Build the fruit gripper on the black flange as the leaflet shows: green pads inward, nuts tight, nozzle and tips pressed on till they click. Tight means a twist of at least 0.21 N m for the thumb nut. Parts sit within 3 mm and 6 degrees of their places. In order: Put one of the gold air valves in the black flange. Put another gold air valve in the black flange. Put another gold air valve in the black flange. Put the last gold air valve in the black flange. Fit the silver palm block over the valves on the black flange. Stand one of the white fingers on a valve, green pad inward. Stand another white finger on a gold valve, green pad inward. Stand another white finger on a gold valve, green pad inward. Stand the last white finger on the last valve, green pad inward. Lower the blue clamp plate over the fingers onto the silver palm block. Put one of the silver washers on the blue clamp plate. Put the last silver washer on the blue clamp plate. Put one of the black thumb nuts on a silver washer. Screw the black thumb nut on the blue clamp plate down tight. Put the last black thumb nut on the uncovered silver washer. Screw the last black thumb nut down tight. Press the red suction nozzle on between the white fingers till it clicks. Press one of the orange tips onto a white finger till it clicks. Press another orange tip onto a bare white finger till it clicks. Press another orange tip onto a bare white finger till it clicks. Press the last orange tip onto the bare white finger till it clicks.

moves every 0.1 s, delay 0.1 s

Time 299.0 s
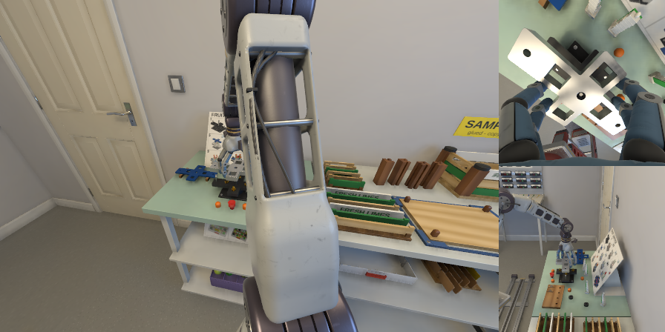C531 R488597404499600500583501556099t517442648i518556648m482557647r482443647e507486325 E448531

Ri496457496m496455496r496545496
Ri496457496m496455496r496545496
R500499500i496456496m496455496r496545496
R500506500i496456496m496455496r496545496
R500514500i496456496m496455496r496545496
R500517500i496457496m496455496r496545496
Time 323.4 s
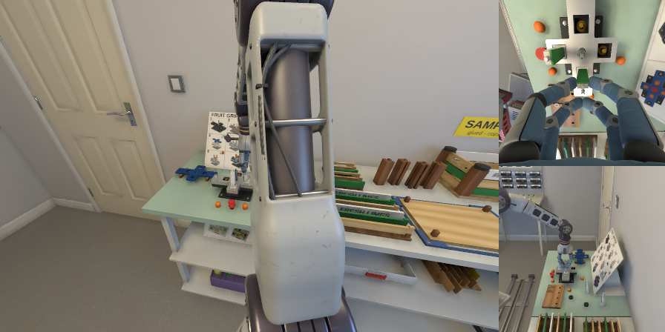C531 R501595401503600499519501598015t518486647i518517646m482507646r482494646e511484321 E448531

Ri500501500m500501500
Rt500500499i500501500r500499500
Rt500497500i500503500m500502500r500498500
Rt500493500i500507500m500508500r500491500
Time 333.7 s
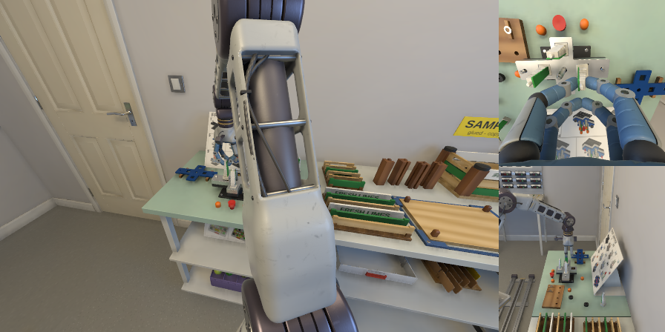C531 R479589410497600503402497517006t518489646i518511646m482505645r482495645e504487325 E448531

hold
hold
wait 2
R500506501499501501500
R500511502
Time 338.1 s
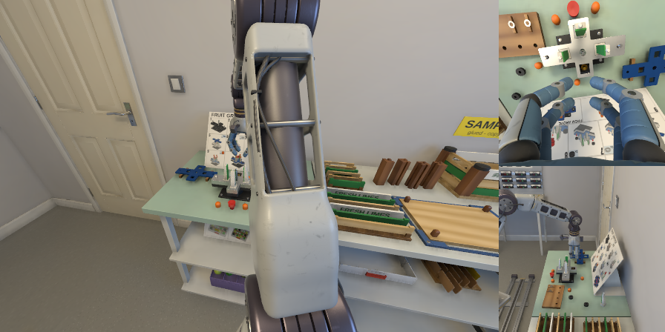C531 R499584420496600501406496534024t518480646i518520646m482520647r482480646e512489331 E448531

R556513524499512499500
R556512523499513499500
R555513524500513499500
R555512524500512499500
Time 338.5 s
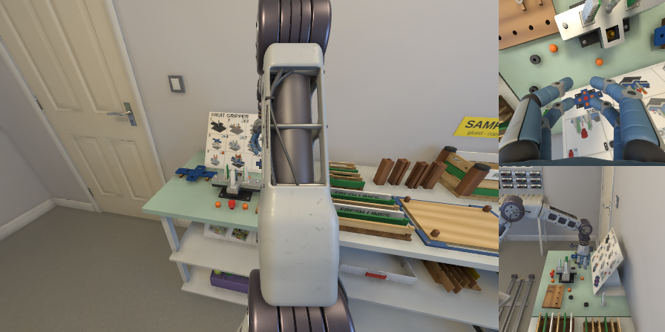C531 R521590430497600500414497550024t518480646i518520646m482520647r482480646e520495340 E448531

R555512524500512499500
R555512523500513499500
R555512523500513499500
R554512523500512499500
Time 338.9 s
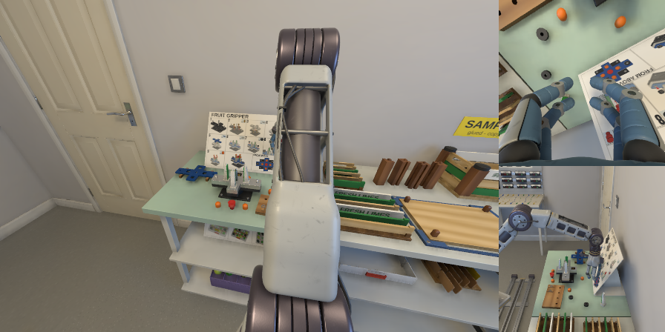C531 R544595440498600500424498565024t518480646i518520646m482520647r482480646e531505350 E448531

R552512522500511499500
R545511519500510499500
R536511515500508499500
R524510510500505499500
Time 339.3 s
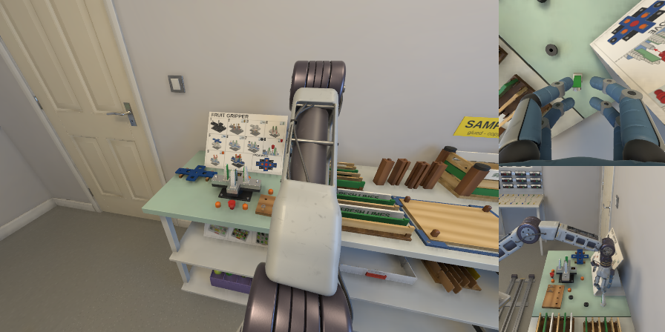C531 R561599447498600500433499574024t518480646i518520646m482520647r482480646e538514357 E448531

R512511506500503499500
R503509502
hold
hold
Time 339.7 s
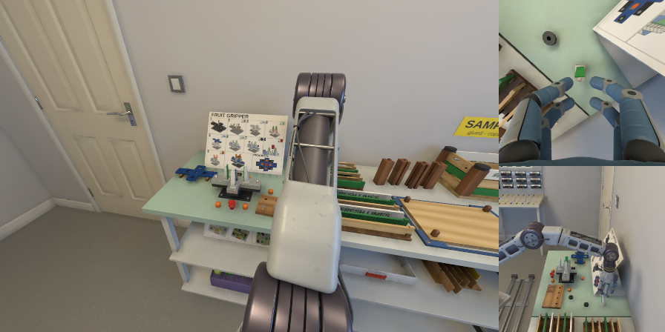C531 R566603449499600500436500577024t518480646i518520646m482520647r482480646e542520360 E448531

hold
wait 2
R501507500500498500500
R502514500500497500500
R502516499
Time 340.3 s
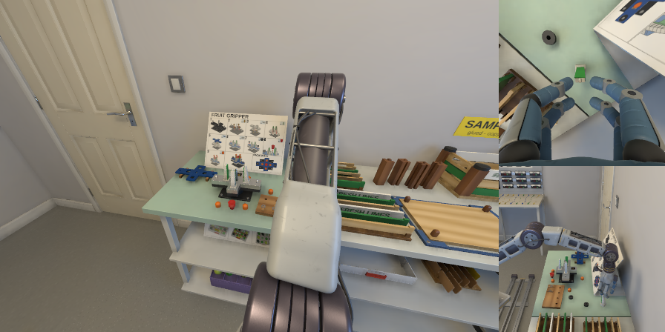C531 R566604449499600500435500576024t518480646i518520646m482520647r482480646e542520360 E448531

R501512499
R500507500
hold
hold
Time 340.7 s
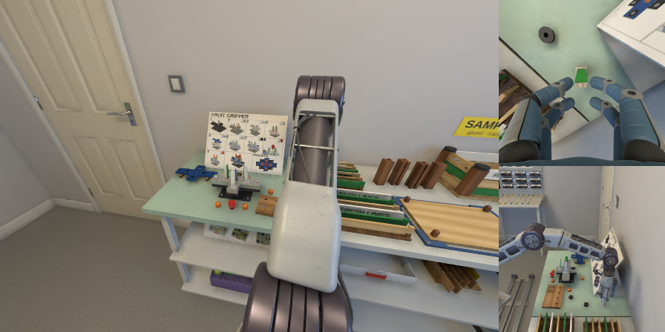C531 R566609449499600500434500575024t518480646i518520646m482520647r482480646e542522361 E448531

Rt500501500i500499500m500498500r500501500
Rt500504500i500496500m500495500r500505500
hold
Rt500504500i500496500m500495500r500505500
Rt500504500i500496500m500495500r500505500
Rt500504500i500496500m500495500r500505500
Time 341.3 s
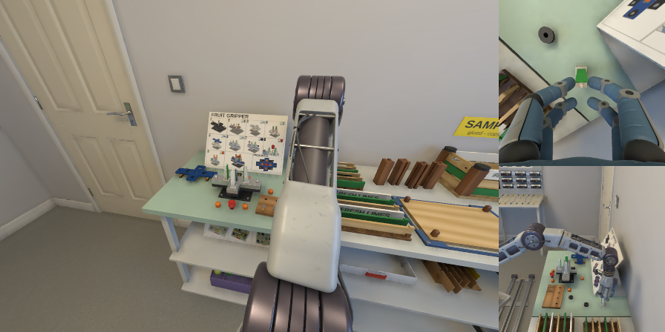C531 R566609449499600500434500575017t518484646i518517646m482515647r482484646e542522361 E448531

Rt500499500i500501500m500495500r500505500
Rm500495500r500505500
Rm500495500r500505500
Rm500495500r500505500
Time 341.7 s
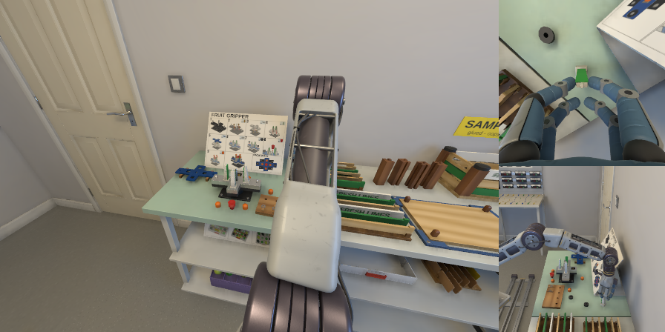C531 R566608449499600500434500575017t518484647i518517647m482510647r482490647e542522361 E448531

Rt500501500i500499500m500499500r500501500
Rt500506498i500491497m500492496r500507496
Rt500501500i500499500m500497499r500502499
Rt500501500i500499500m500497499r500502499
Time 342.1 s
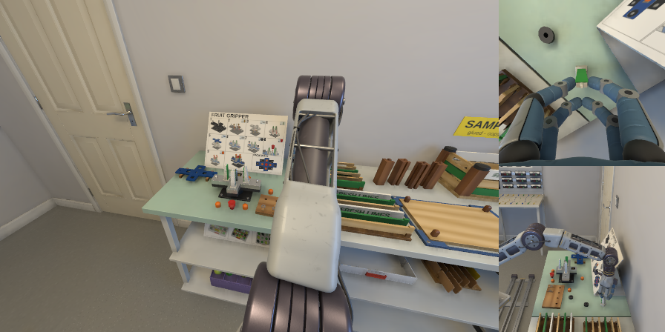C531 R566609449499600500434500575015t518485646i518516646m482506646r482493646e542522361 E448531

Rt500506498i500492497m500490496r500509496
Rt500512495i500484493m500483491r500517492
R500499500t500513494i500481492m500480489r500520490
R500492500i500481492
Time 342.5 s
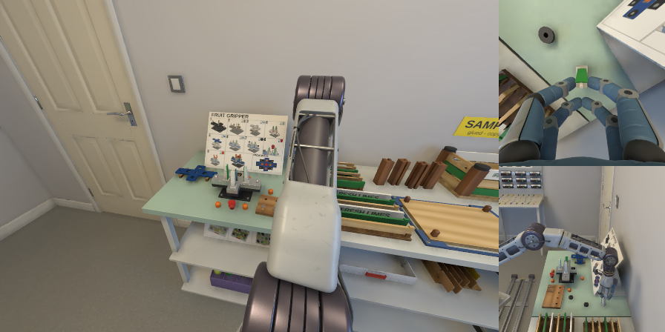C531 R566609449499600500434500575013t518486646i518515646m482505646r482494646e542522361 E448531

R498483499t500512495
R490474496500497500500
R479471492500494500500
R463476486500491500500
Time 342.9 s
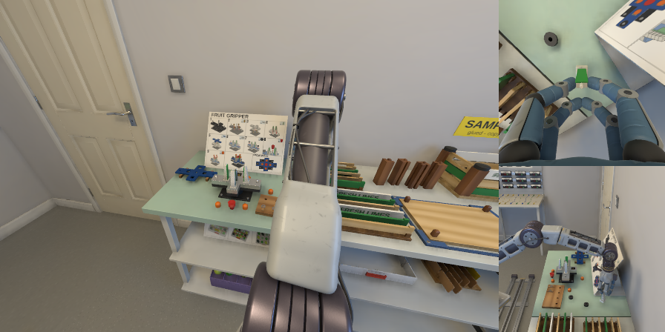C531 R562599447500600500431500572013t518486646i518515646m482505646r482494646e540516358 E448531

R452484481500488500500
R444488479500486500500
R444488479500486500500
R444489479499486501500
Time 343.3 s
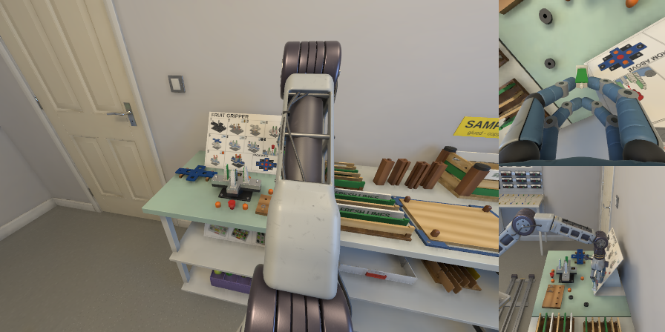C531 R544594440500600500420500561013t518486646i518515646m482505646r482494646e532506351 E448531

R445489478499486501500
R445489479500486500500
R444488479500487500500
R444489479500487501500
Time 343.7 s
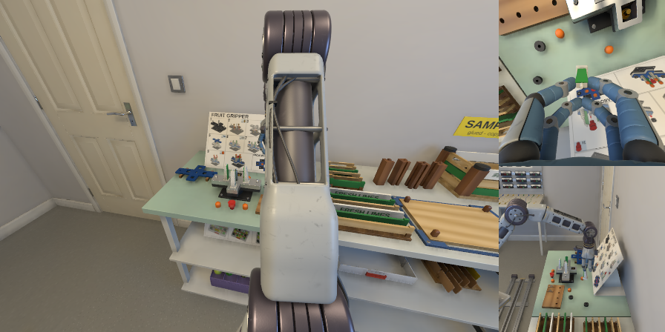C531 R518589430500600500409500542013t518486646i518515646m482505646r482494646e518495340 E448531

R445489479500486501500
R448489480499487500500
R452491482499488500500
R463500486500491501500
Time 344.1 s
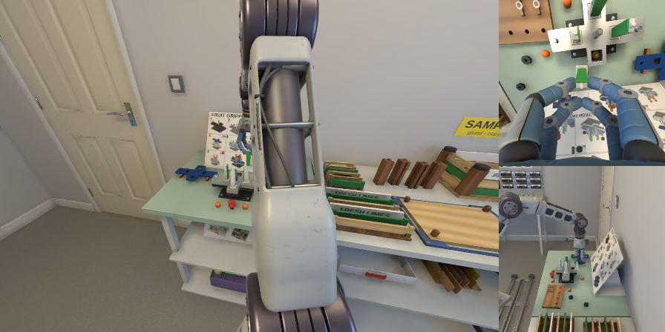C531 R497585422500600500403500524013t518486646i518515646m482505646r482494646e510491333 E448531

R475509490500493501500
R487513495
R495512498
R500507500
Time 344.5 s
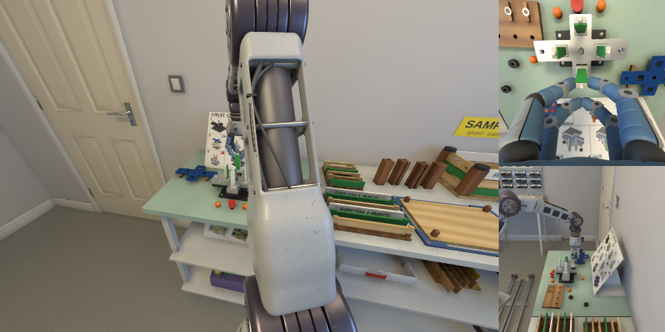C531 R490588419500600500402500518013t518486646i518515646m482505646r482494646e507490332 E448531

hold
hold
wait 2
R501504500
R501507500501499499500
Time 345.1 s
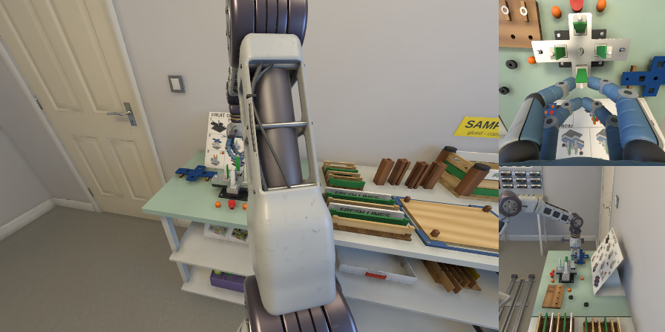C531 R490590419499600500402499518013t518486646i518515646m482505646r482494646e507491333 E448531

R501509500
R500507500
hold
hold
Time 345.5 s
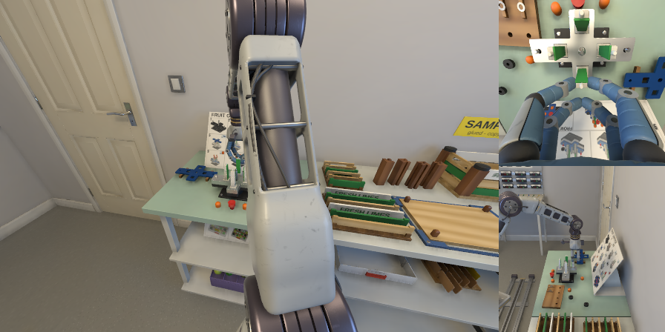C531 R490593419500600501402500517013t518486646i518515646m482505646r482494646e507491333 E448531

hold
R500503500
R500505500
R500506500
R500504500
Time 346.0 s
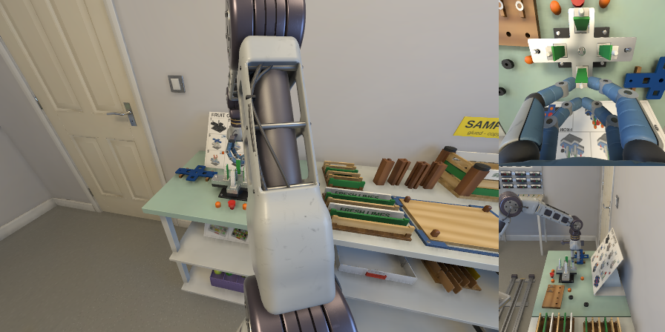C531 R490594419500600501402500517013t518486646i518515646m482505646r482494646e507492334 E448531

hold
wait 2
Rt500506498i500491497m500490496r500510496
Rt501500500i500499500m500499500r500501500
Rt500499500i500501500m500501500r500499500
